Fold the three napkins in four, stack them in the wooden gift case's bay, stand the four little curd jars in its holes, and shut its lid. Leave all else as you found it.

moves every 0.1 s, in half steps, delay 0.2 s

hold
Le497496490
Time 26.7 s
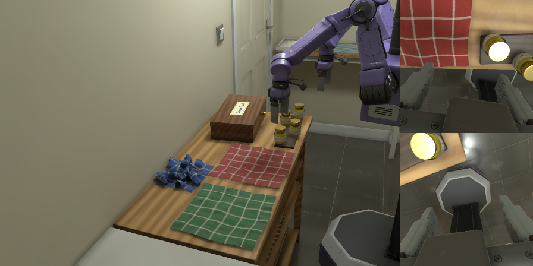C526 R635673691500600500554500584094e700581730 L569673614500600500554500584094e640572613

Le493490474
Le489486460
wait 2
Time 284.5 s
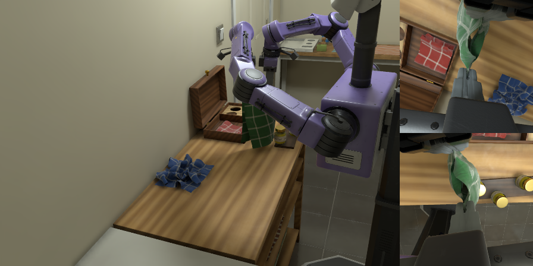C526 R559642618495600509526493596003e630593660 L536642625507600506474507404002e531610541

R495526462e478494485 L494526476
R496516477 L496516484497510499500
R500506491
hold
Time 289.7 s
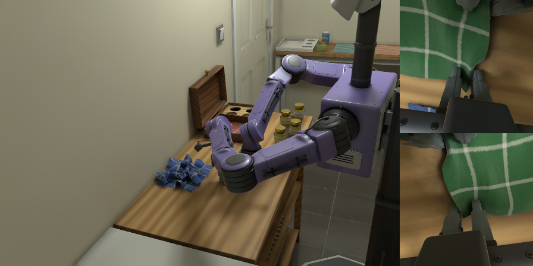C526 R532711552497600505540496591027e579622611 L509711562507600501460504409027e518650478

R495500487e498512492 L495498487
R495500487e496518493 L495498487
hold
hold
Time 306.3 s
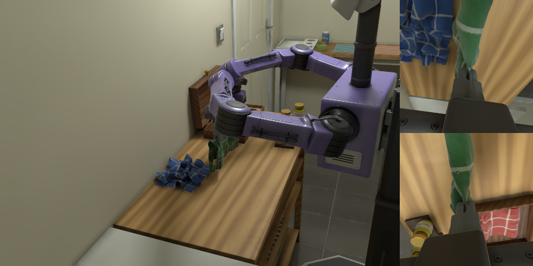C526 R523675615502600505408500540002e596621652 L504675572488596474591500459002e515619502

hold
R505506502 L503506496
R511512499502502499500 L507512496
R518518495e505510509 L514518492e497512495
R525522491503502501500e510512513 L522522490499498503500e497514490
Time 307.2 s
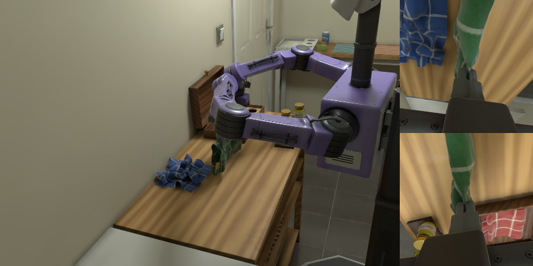C526 R527679613501600506409498541002e598623655 L508679570487596474591502460002e515621501

R543528483504500507500 L540528482502500508500
R541528484504500507500 L540528482504500507500
R541530484504500507500e518512520 L539530480504500507500e497514483
R540532485504500507500 L538532481504500507500
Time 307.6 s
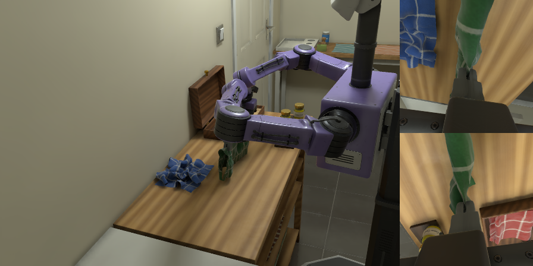C526 R534683610497600508409494541002e601623658 L515683568482595475591507460002e514622498

R540534485505500509500 L536532482504500507500
R538534486505500509500 L536534482505500509500
R536536487505500509500 L534536483505500509500
R533536486504500507500 L534538483507500508500
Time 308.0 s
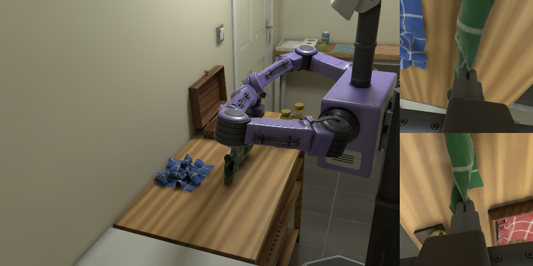C526 R539687608493599510409489540002e603625660 L520687565479595477591510460002e514624496

R533538486504500507500 L532538484507500508500
R533538486505500509500e509520511 L532538484507500508500e498522492
R534540488505500509500e509520511 L532538484507500508500e498524492
R534538488503500510500 L533538486507502508500
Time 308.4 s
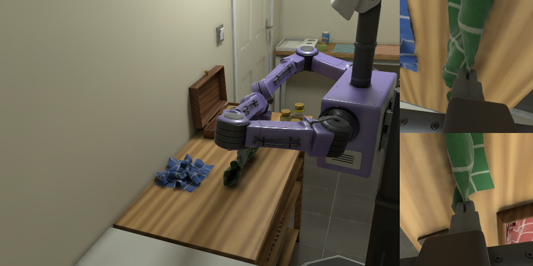C526 R544693606489599512410485540002e605626662 L525693563475595481590516460002e514626495

R533538489503500510500 L532538484506502506500
R533538489505500509500 L531538485507502508500
R532538487505500509500 L531538485507500508500
R533538486505500509500 L532538484507500508500
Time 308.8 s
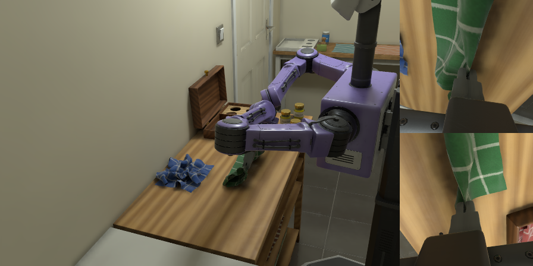C526 R550699603483597514411478539002e606630663 L531699560470594485589522460002e513630494

R535538485505500509500e498518501 L532538484507500508500
R536538487504500507500e498518501 L532536484506500506500
R534536488504500507500e499522503 L532534484506500506500e498526501
R532530487504500507500e496514497 L531530485506502506500e497524504
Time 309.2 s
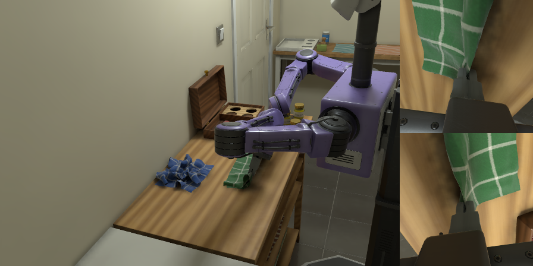C526 R555705601478596516412473539002e606632664 L535705558466594489588527461002e513632494

R526526490 L524524486505502504500
R521518493 L519518489504502503500
R514512497501500502500 L512512493503500501500
hold
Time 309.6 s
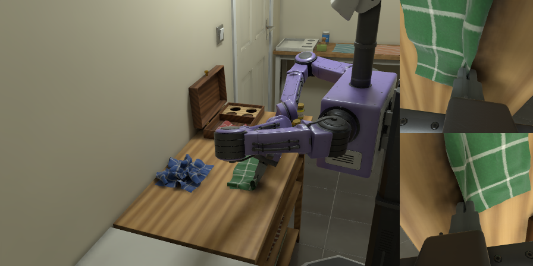C526 R559709599475595517413470538002e606634663 L540709556464593492587530461002e513636494

R504504500
L501502497500500500500
hold
hold
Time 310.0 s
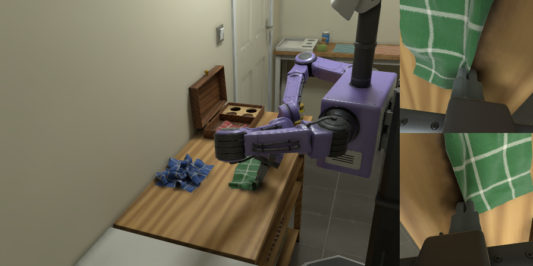C526 R560710599474595517413470538002e606634663 L541710556464593493587531462002e513636494

R501500502500500500520 L501502497500500500519
hold
hold
hold
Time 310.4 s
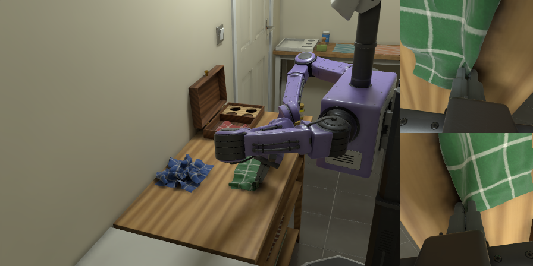C526 R560710599474595517413469538022e606634664 L541710556464593493587531462022e513636494

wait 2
R507498496499500498500 L506498499498500497500
R512498493497500495500 L511496496499500494500
R521496488494500490500 L521494493498500488500
R528492484491500484500 L529490491497502483500
R530484484489500481500 L533482489499502478500
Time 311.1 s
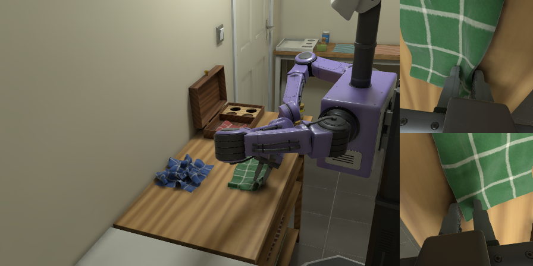C526 R561710599475595517413470538022e606634664 L541710555465593493587529461021e513636494

R531474485487500480500e514490508 L533472489501502472500
R522456490486498478500e519488514 L526456493504498470500
R514442497483494477500 L520444496508494468500
R497442506487484480500 L516446507511482474500
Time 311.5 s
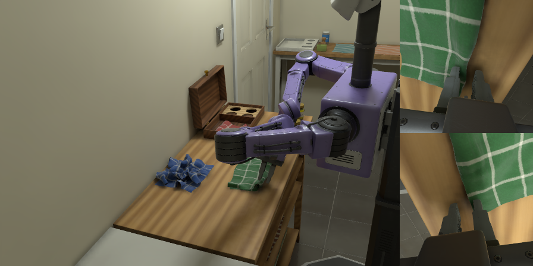C526 R565707596485598511410482540022e608632665 L546707554477597492590518461021e514635488

R483454514490476485500 L514458517509470479500e504488477
R470470521494468490500 L510472526508462486500
R462480526497464495500 L508482530507458492500
R458488528500462496500e502516503 L509490532504456495500
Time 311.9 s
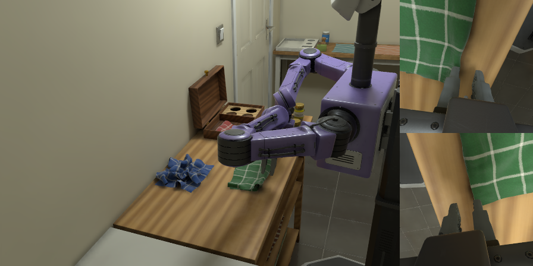C526 R565699597495600503406494533022e611630667 L549699555492600496595507471021e515632484

R455490527501460497500 L509492532503456498500
R455492527501460497500 L509494532503454498500
R455492527499460498500 L508496535503454498500
R455492527499460498500 L509496534503454498500e496488534
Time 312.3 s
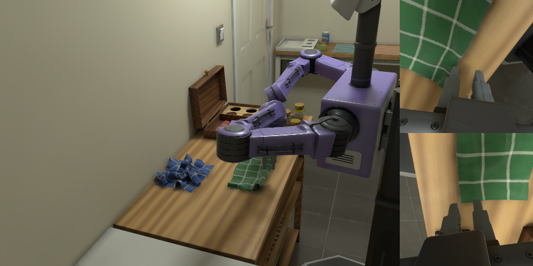C526 R558696601497600501401497513022e611632667 L550697560495600497600504494021e514630488

R455490527499460498500 L509496534503452498503e498490538
R457492526501462497500 L509496534503452498500e498490533
R459492525501462497503 L508496535503452498500e499488535
R461492524502464499500 L509498536503454498500e499488535
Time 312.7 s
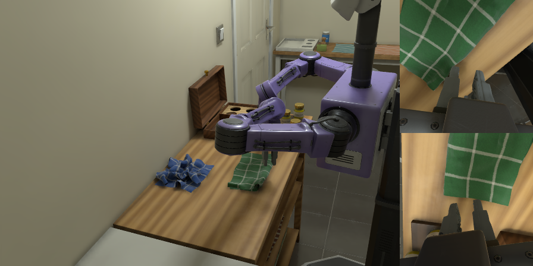C526 R551695606498600500400498491022e610634666 L552697565497600498598503520024e514628494

R462492523500466500500 L509498536503454498500e501490538
R468496520500468500500 L511498540503454498500
R471498518499470498500 L511500544502454499500
R472502516499466498500e492520493 L513502548502456499500
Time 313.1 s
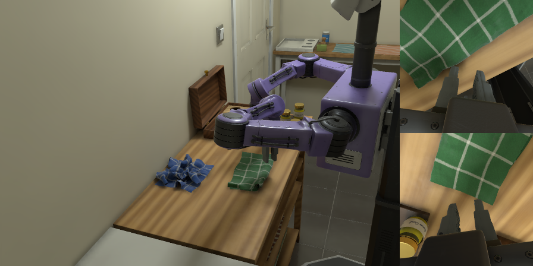C526 R545694609499600500404499471025e608636665 L553696570499600499590502544024e514626500

R472506516499460498500e488524491 L515506551503458501500
R473510513498456501500e492528493 L516508553501462502500
R475512512498454501500e491528491 L516510553501466502500
R476514511498454501500 L513510552501470502500
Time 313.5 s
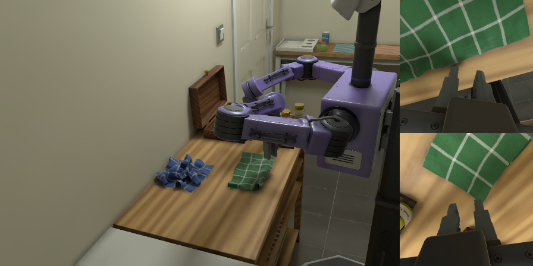C526 R541694612500600500412500453025e606639664 L555697578499600499577501564024e515624509

R479514507497452499500 L513510552501470502500
R481518506497452499500 L514512554501470502500e514500558
R481518503497452499500 L515512556500470504500e518498561
R482518505497454502500 L516512558500468504500e521500564
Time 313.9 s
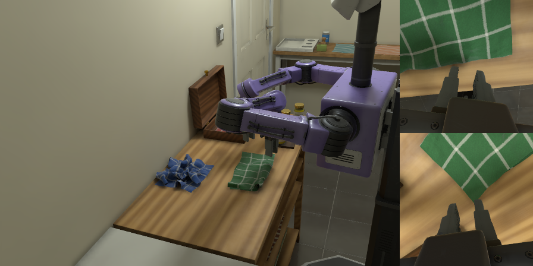C526 R537697613501600498426500432025e605643663 L557698586498600499564502577024e517622519

R482518505497454502500 L518512561500466504500e525498566
R484516504497456502500 L517512559501466502500
R484516504497460499500 L515512556501468502500
R488514502497466499500 L512510546501474502500
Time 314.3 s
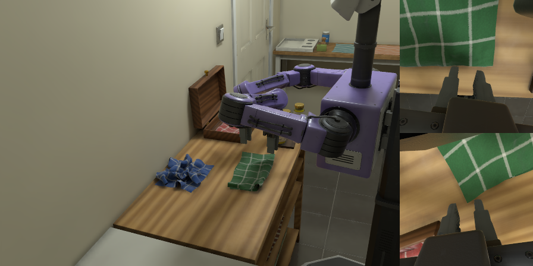C526 R534699614501600497443498418025e604646662 L560700594496600498552504585024e519622527

R490510503498474501500 L510506535501480502500
R494506501
R498502501500492500500
L502500503
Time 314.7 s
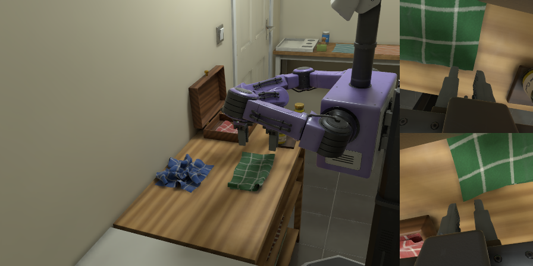C526 R532701615502600496461497408025e603649660 L562702602496600497538504592024e523622535

hold
hold
R500500500
L500502500
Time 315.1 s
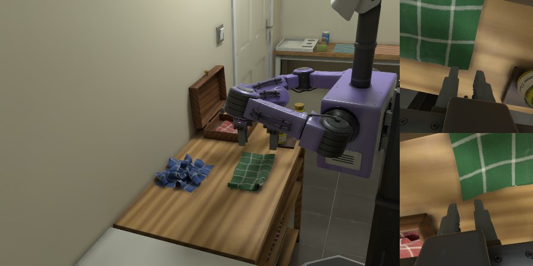C526 R532702615502600496464497407025e603649660 L562702603496600498536504593024e524622536

R503506498 L497506499
R507512496499502503497 L495512498500502500497
R512520493 L490518499499502498500
R514524492500502504500 L490522499e496520500
R516524491e512520505 L488522500499502498500e494520497
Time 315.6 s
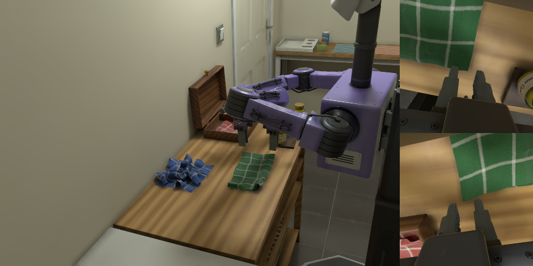C526 R532702615502600496464497407022e603649660 L562703603496600498536504593024e524622536

R512520493499502503500 L490520499e495520498
R508514493 L493514499499502498500
hold
hold
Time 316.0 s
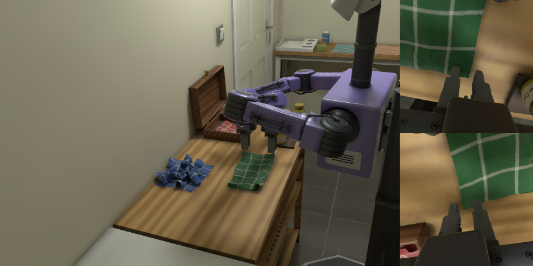C526 R535706613500600496463496407022e605653661 L560706603497600497537504593021e523625535

R502500499
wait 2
R500508500 L500508500
R502518499 L499516498498500501500
R503524501503500501500 L499522498
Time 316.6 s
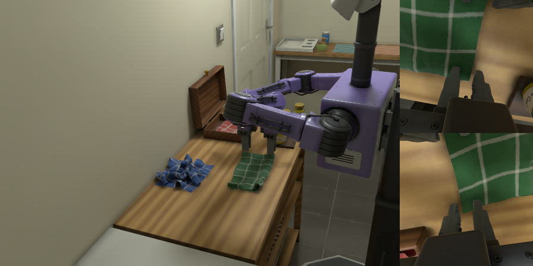C526 R535707613500600495463496407022e606653661 L560707603497600497537504593021e523626535

R503526501 L499524498
R502518499 L500518500
hold
R500504500
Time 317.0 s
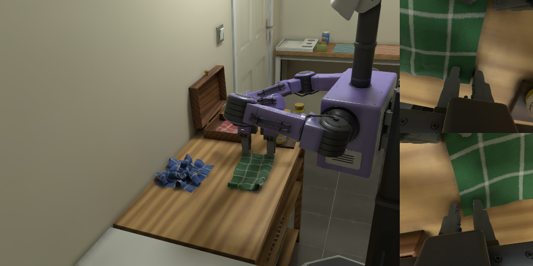C526 R535711613500600496463496407022e606654661 L560710603497600496537505593021e523627536

hold
hold
hold
R500502500 L500502500
R500504500 L500504500
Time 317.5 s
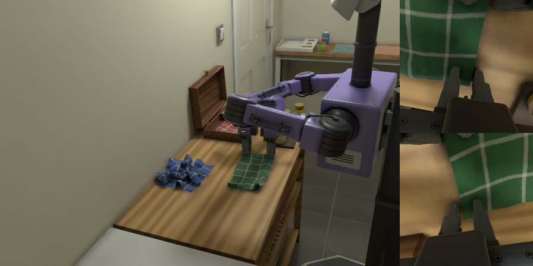C526 R535711613499600496463496407022e606655661 L560711603497600496537505593021e523628537

R500506500 L500506500
R502508499 L500508500
R501508497 L500508500
R501510497 L499508498
R499510498 L499508498
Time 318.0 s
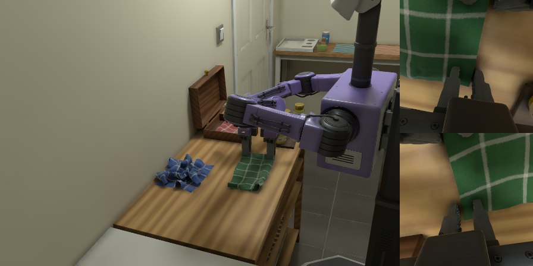C526 R535712613499600496463497407022e606655661 L560712603497600496537505593021e523628537

R500510500 L499508498
R500510500
hold
hold
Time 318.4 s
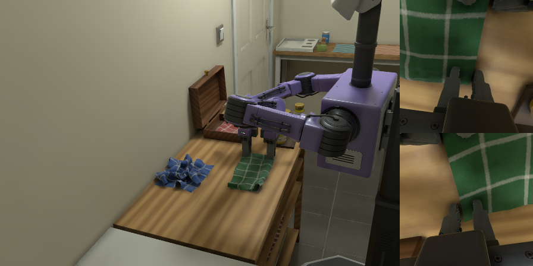C526 R535713613499600496463496407022e606655661 L560713603497600496537505593021e523628537

hold
R500508500
R500508500497500499500
hold
R500506500 L499506498
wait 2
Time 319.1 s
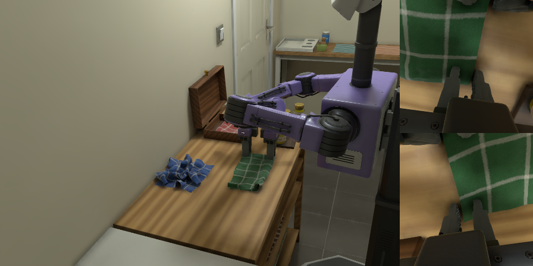C526 R535713613499600495463495407022e606655661 L560713603497600496537505593021e523628537

hold
R500508500
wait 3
R500506500
R499506498500500500497 L499506498500500500497
R499508498498500501500
R498508497498500501497 L498508497500500500496
R499508498497500499497 L498506497
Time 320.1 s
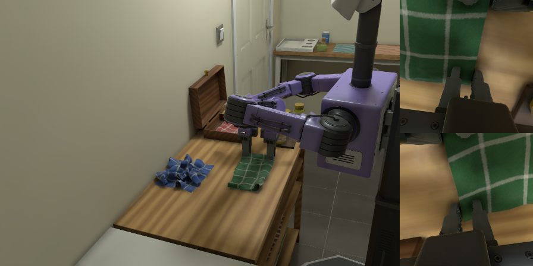C526 R535713613498600495463495407018e606655661 L560713603497600496537505593018e523628537

R499508498497500499496 L498506497498500501496
R498506497
R498508497498500501495 L497508495497500499494
R497508495 L497508495497500499500
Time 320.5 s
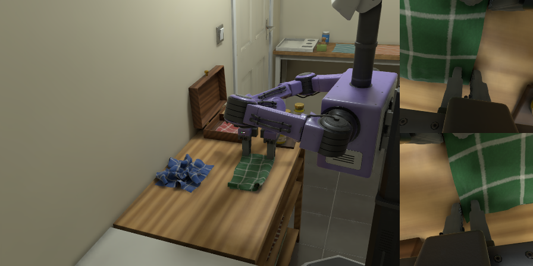C526 R535713612498600494463493407015e607656661 L559713603496600496537505593015e523628537

R497506495498500501497 L496508493497500499496
R497506495496500500500 L496506493
R497508495 L496506493497500502496
R497506495496500500495 L496508493
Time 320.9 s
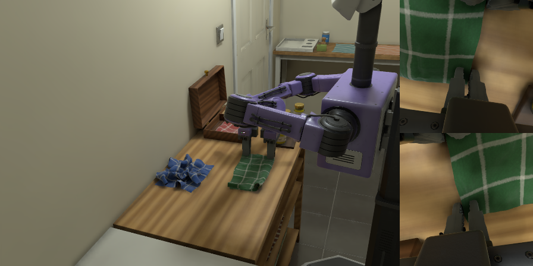C526 R535713612497600493463492407012e607656661 L559713602496600495537506593010e523628537

L496508493495500503500
R497506495 L496508493
R497508495498500501495 L496506493496500500500
R497506495498500501495 L496506493
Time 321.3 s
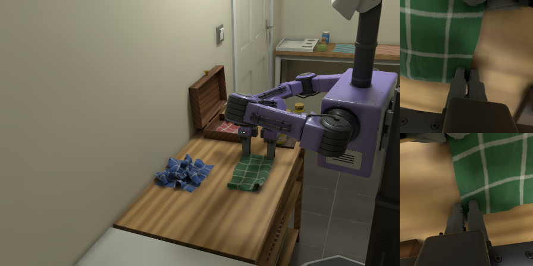C526 R535713611497600491463491408010e607656661 L559713602495600493537508592008e523627537

R497506495
hold
hold
hold
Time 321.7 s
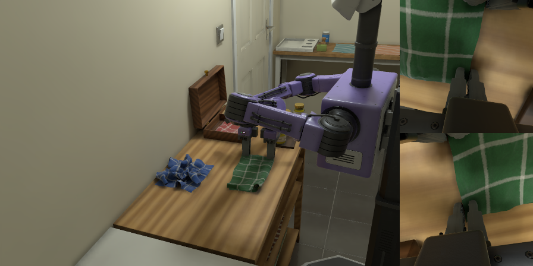C526 R535713611497600491463490408010e607656661 L559713601495600492537509592008e523627537

hold
R500504500499500498510 L498504497500500500508
R500500500499500498507 L499502498
L498500501
R499500503500500500497
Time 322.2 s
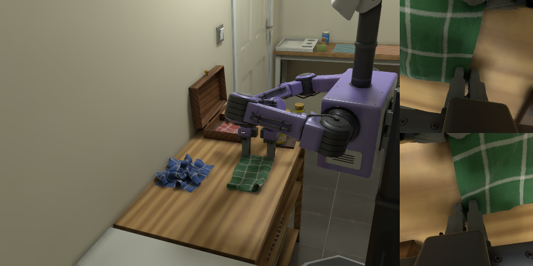C526 R534713610497599490463490408019e607656661 L559713600495600492537509592016e523627537

R498500501500500500492
hold
R500502500500502500507
hold
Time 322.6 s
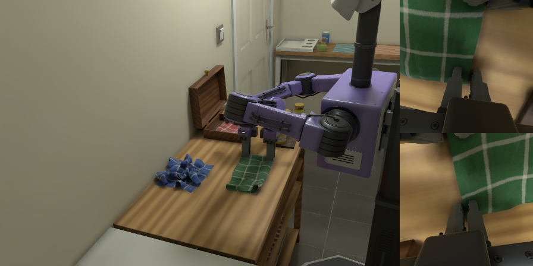C526 R534713611497600491463490408009e607656661 L559713601495600492537509592016e523627537

hold
R500500500500500500500
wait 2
R500494500 L502494499500500500503
R500488500500498500511 L503488501500500500511
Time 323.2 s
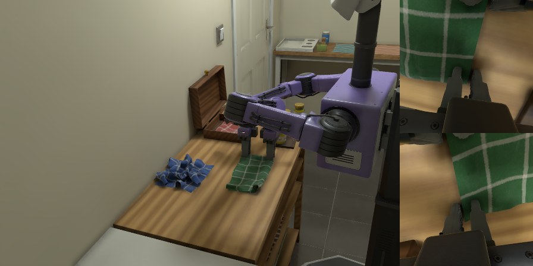C526 R534713611497600491463490408016e607656661 L559713601495600492537509592016e523627537

R501482497502500499500 L502482499502500499500
R500482496506500499520 L501482497503500498516
R499484494510502497500 L498484492507502496500
R496486493513502495500 L496488489510502494500
